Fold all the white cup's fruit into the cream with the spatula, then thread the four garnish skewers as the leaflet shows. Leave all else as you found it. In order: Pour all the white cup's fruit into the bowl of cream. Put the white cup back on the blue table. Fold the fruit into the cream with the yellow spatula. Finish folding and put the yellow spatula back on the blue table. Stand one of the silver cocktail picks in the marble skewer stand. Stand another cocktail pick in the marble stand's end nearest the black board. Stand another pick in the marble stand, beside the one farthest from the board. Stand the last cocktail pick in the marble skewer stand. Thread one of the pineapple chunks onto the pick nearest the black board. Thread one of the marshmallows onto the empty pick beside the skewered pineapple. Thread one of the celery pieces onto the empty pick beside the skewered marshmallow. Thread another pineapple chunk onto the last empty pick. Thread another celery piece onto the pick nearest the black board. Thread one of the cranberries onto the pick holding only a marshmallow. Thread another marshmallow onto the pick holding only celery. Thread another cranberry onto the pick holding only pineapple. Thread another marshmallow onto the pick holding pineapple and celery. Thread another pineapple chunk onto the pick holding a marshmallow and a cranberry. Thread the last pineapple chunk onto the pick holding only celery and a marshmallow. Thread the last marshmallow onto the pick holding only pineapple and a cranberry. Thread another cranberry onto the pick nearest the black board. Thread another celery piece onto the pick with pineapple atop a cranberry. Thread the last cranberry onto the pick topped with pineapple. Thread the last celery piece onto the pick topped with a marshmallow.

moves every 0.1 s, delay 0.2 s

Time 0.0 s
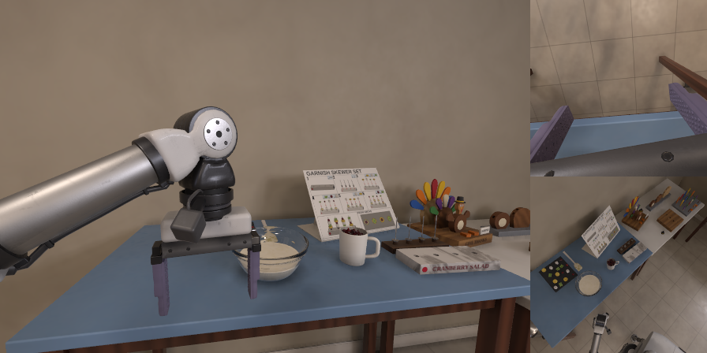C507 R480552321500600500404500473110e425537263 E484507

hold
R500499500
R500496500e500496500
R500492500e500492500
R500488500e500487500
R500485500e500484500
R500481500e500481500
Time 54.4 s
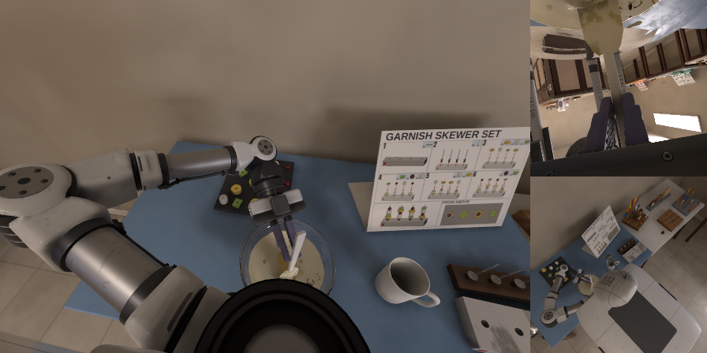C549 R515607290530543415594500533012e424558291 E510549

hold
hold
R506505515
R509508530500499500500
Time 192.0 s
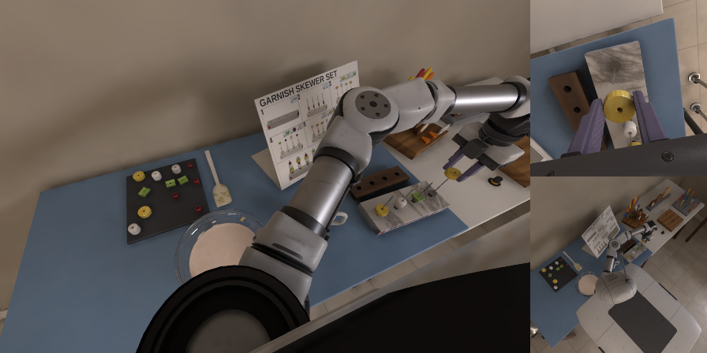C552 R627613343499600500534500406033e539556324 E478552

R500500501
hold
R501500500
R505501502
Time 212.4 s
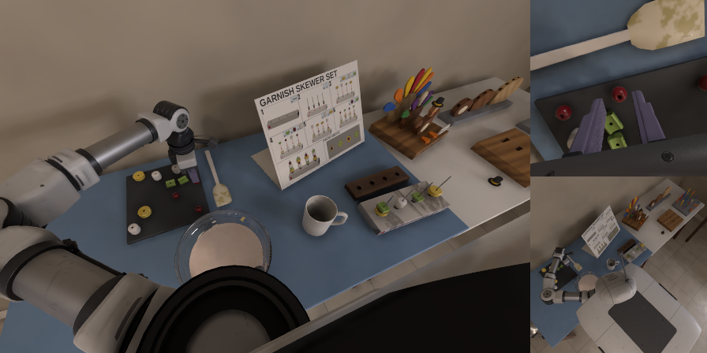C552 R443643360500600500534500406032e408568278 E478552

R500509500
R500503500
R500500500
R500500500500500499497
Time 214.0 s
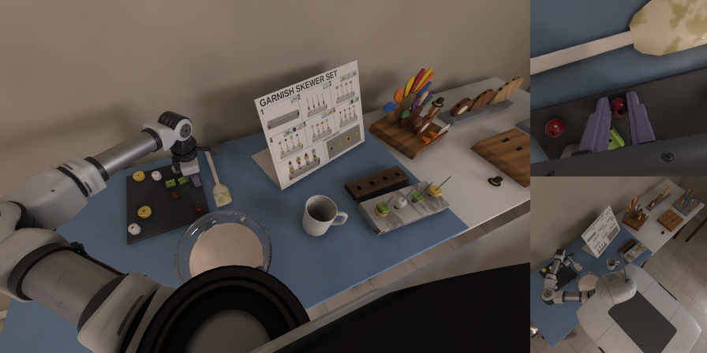C552 R443646361500600500534500406020e407571278 E478552

hold
hold
hold
R500493500
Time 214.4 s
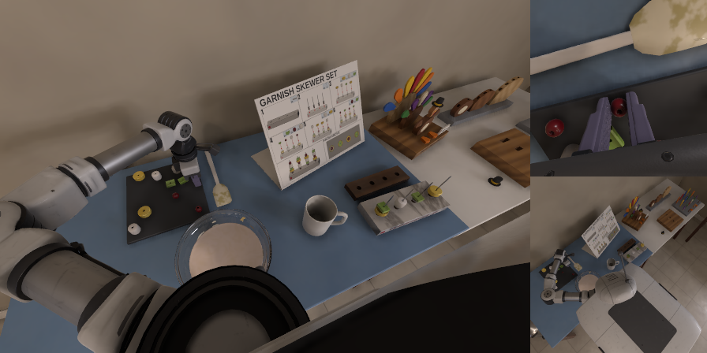C552 R443646361500600500534500406019e407570278 E478552

R500485500
R503474499
R508466498
R521468496
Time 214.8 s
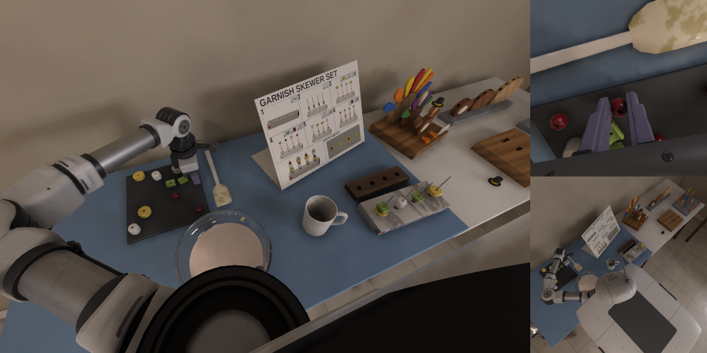C552 R443640360500600500534500406019e408567278 E478552

R535476494e505488509
R549483491e507492515
R559486489e510492521
R564487488
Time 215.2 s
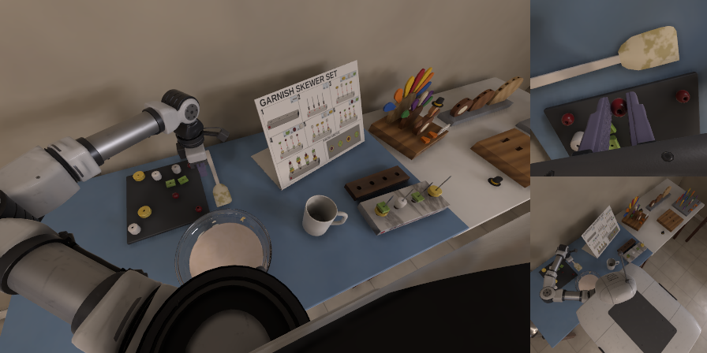C552 R457629358500600500534500406019e409561281 E478552

R564487487
R563487487
R564487488500500500500
R564487488
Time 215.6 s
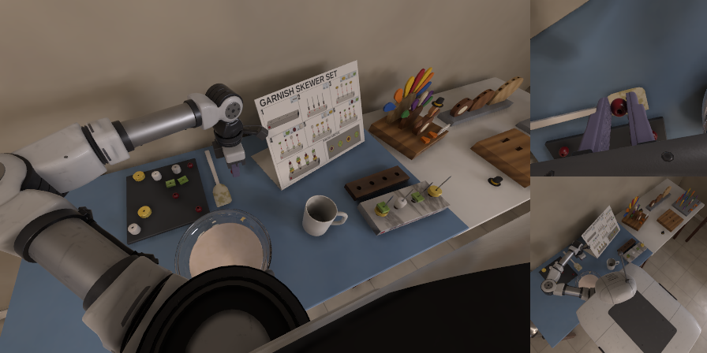C552 R484623352500600500534500406019e416557292 E478552

R564487488
R564487488
R564487487
R563487484
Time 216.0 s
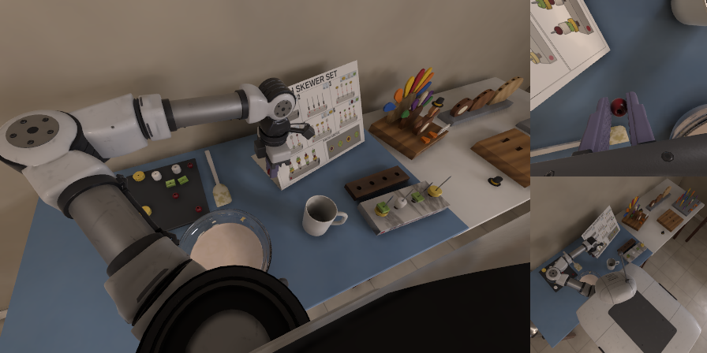C552 R514617346499600500534500406019e429552309 E478552

R562489481
R560492475
R558495470
R556497466
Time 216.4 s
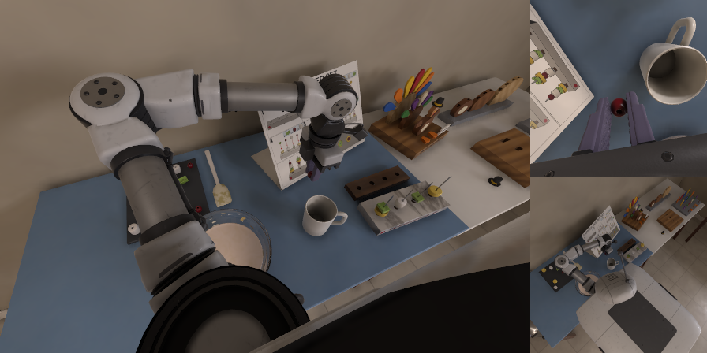C552 R537613339500600500534500406019e449547323 E478552

R556499466
R559500474
R563501487
R564501502
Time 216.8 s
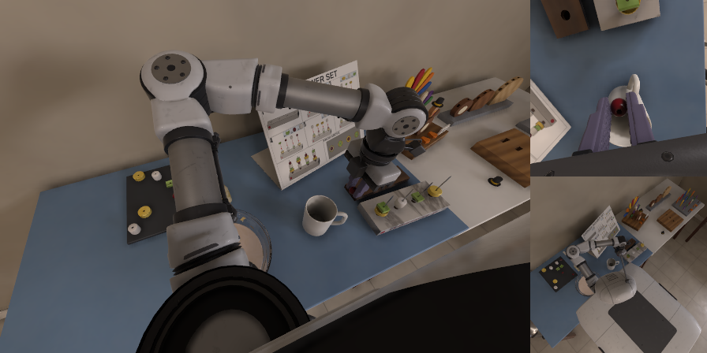C552 R562612326499600500534500406019e472544331 E478552

R562502513
R555502518
R545501517
R531501513
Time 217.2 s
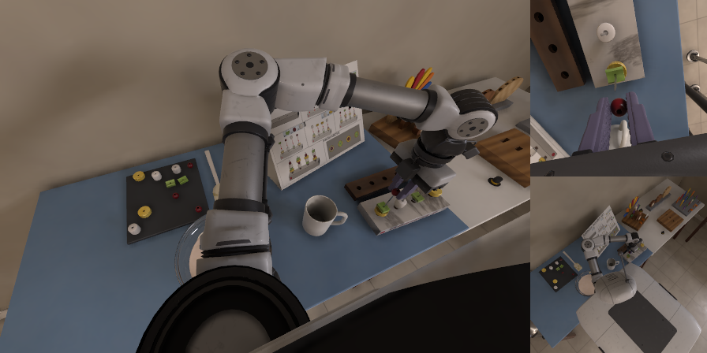C552 R590613330499600499534499406019e498547334 E478552

R519500509
R509500505
hold
hold
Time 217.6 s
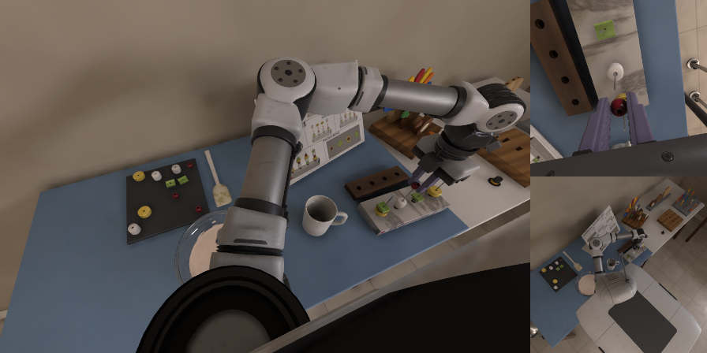C552 R598613332500600499534499406019e507548334 E478552

R499500501
hold
hold
R503501501501501500500
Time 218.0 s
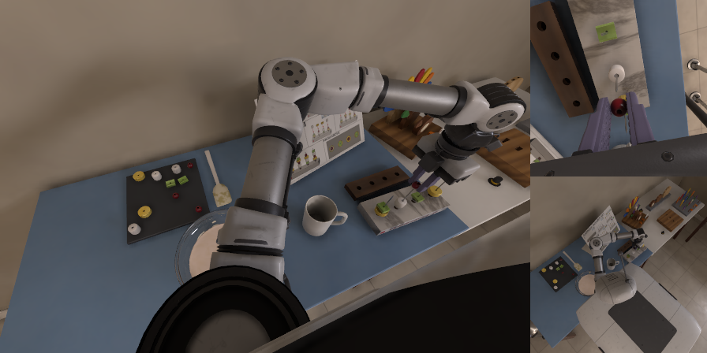C552 R597613333500600499534499406019e507549334 E478552

R505501503
R506501503
R504501503
R502503501
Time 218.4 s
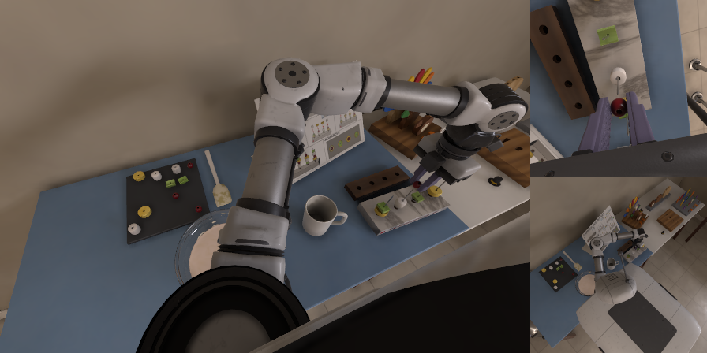C552 R599614334500600500533500406019e508549334 E478552

R501506501
R500509500
R500510500
R499513500
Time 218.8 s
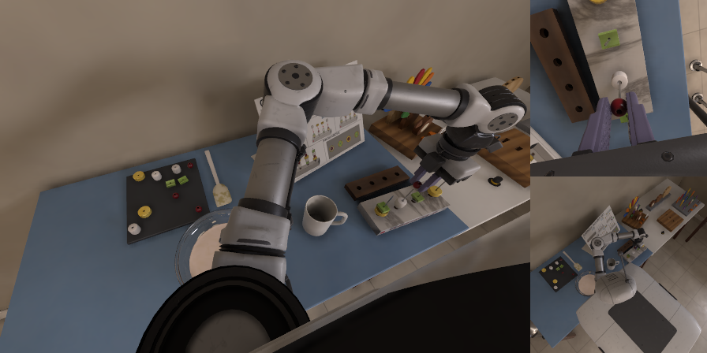C552 R600616334500600500533500406019e509550334 E478552

R500516500
R500520500
R500522500
R499521500
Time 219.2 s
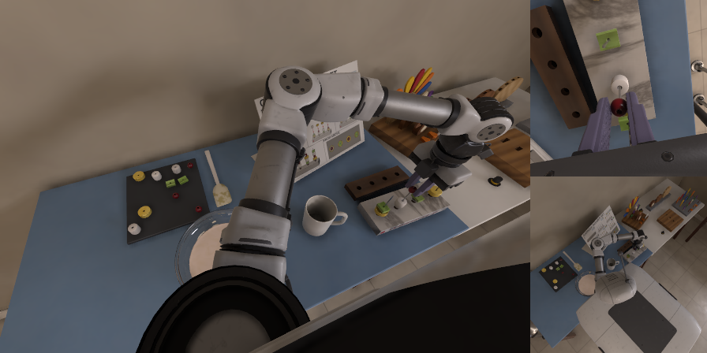C552 R600622334500600500533500406019e510553335 E478552

R500518500
R500513500
R500508500
R500503500
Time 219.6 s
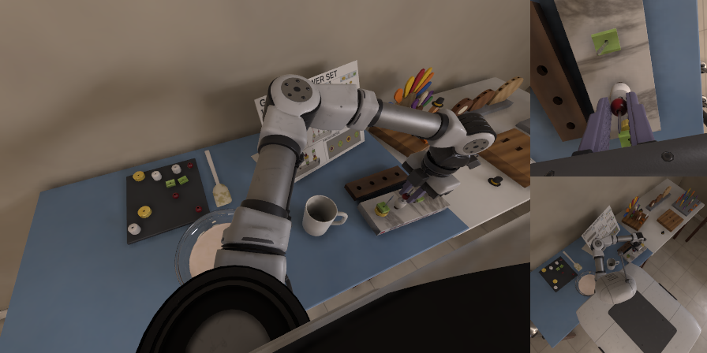C552 R599631334500600500533500406019e510557336 E478552

hold
hold
R500500500500500500513
hold
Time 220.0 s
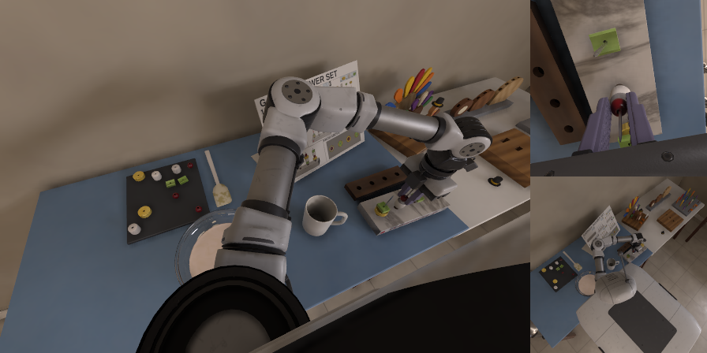C552 R599631334500600500533500406019e510557336 E478552

hold
hold
hold
hold
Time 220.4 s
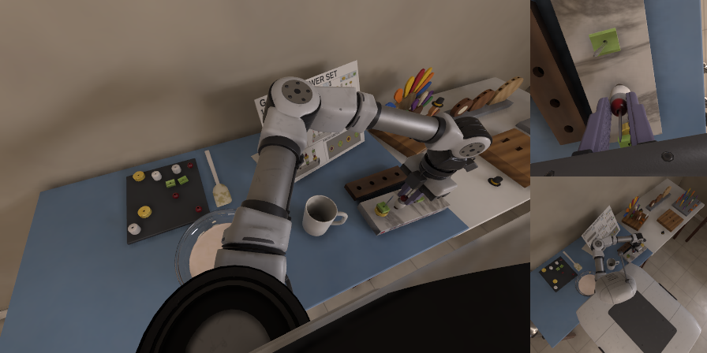C552 R599631334500600500533500406032e510557336 E478552

R501496500
R501490500
R500479500
R499468500
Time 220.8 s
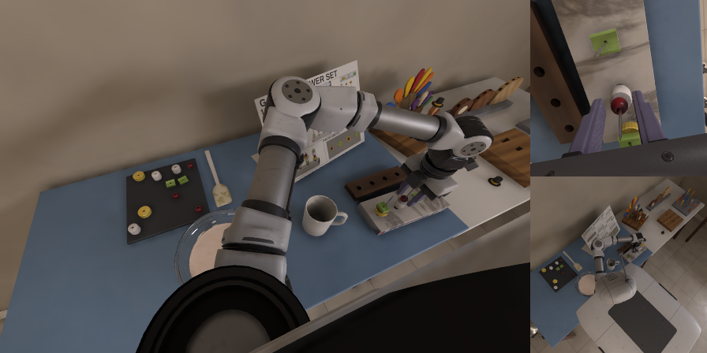C552 R600629334500600500533500406032e510556335 E478552

R495464500500500500506
R487468499
R473478499
R458490498
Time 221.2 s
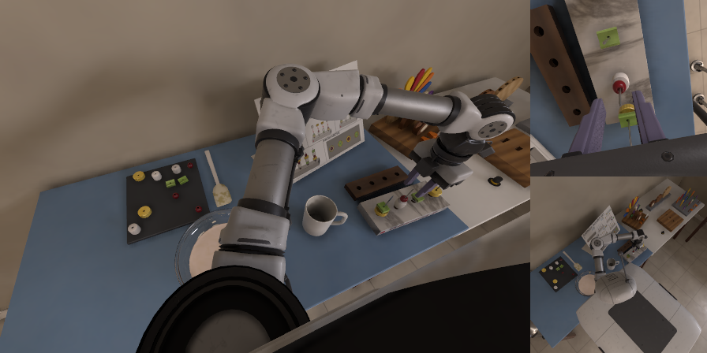C552 R596614334500600500533500406038e506549334 E478552

R446498498
R438500497
R435501498e436498493
R434502501e435501489
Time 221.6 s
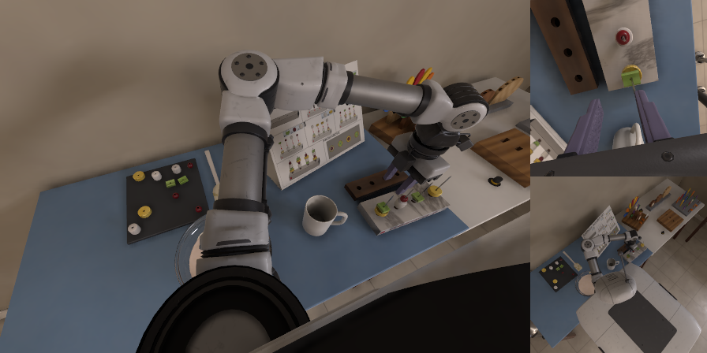C552 R572613333500600501533501406038e485545334 E478552

R433504505
R434506508
R435508511
R436508515
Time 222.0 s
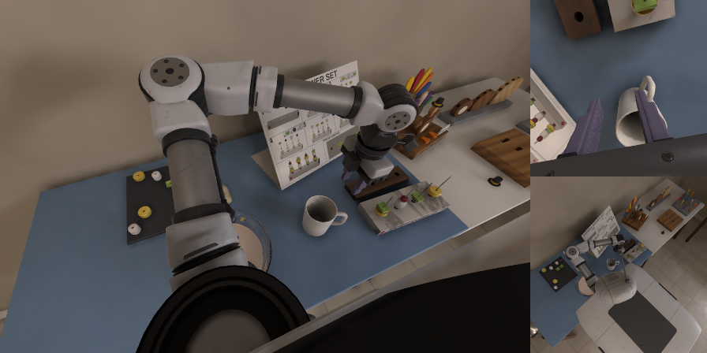C552 R548614334501600501533501406038e458546327 E478552

R437509517
R437510519
R437510520
R437510520
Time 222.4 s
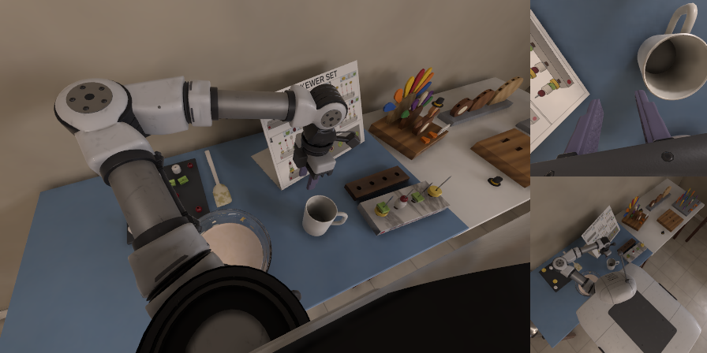C552 R521618341501600501533501406038e435550313 E478552

R438510519
R438510519499499501500
R438510520
R438510520
